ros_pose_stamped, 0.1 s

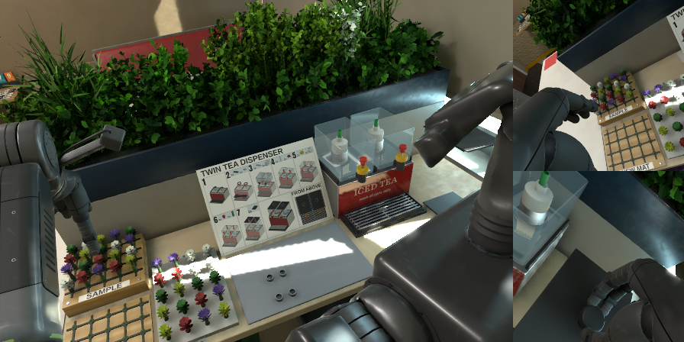R 395 -612 1093, -1 3 -100, 98 -20 -2, 22, tips 16 27 124, 24 65 125, 5 63 125, -10 43 56, -22 42 51. L 376 462 1314, 0 0 -100, -100 0 0, 96, tips 15 12 123, 21 -106 124, 4 -106 125, -13 -107 122, -28 -104 102. Base. Camera -143 393 1670, 74 -36 -56, -51 -85 -13
right_pose: {position: {x: 0.3947, y: -0.6116, z: 1.0931}, orientation: {x: -0.776, y: -0.631, z: -0.006, w: 0.015}}
right_gripper: {position: 0.0221}
right_thumb: {thumb_x: 0.0158, thumb_y: 0.0269, thumb_z: 0.1243}
right_index: {index_x: 0.0236, index_y: 0.0647, index_z: 0.1253}
right_middle: {middle_x: 0.0049, middle_y: 0.0632, middle_z: 0.1252}
right_ring: {ring_x: -0.0101, ring_y: 0.0431, ring_z: 0.0558}
right_little: {little_x: -0.0219, little_y: 0.0418, little_z: 0.0511}
left_pose: {position: {x: 0.3763, y: 0.4619, z: 1.3141}, orientation: {x: -0.707, y: 0.707, z: 0.000, w: 0.000}}
left_gripper: {position: 0.0960}
left_thumb: {thumb_x: 0.0150, thumb_y: 0.0120, thumb_z: 0.1231}
left_index: {index_x: 0.0211, index_y: -0.1056, index_z: 0.1242}
left_middle: {middle_x: 0.0040, middle_y: -0.1062, middle_z: 0.1253}
left_ring: {ring_x: -0.0126, ring_y: -0.1069, ring_z: 0.1215}
left_little: {little_x: -0.0281, little_y: -0.1044, little_z: 0.1022}
base: {forward: 0.0000, left: 0.0000, turn_left: 0.000}

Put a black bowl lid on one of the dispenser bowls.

right_pose: {position: {x: 0.4282, y: -0.5797, z: 1.1304}, orientation: {x: -0.776, y: -0.630, z: -0.010, w: 0.020}}
right_gripper: {position: 0.0075}
right_thumb: {thumb_x: 0.0177, thumb_y: 0.0544, thumb_z: 0.1144}
right_index: {index_x: 0.0218, index_y: 0.0518, index_z: 0.1211}
right_middle: {middle_x: 0.0050, middle_y: 0.0486, middle_z: 0.1184}
right_ring: {ring_x: -0.0102, ring_y: 0.0434, ring_z: 0.0556}
right_little: {little_x: -0.0216, little_y: 0.0418, little_z: 0.0510}
left_pose: {position: {x: 0.3761, y: 0.4620, z: 1.3142}, orientation: {x: -0.707, y: 0.707, z: -0.001, w: 0.000}}
base: {forward: 0.0001, left: 0.0000, turn_left: 0.000}
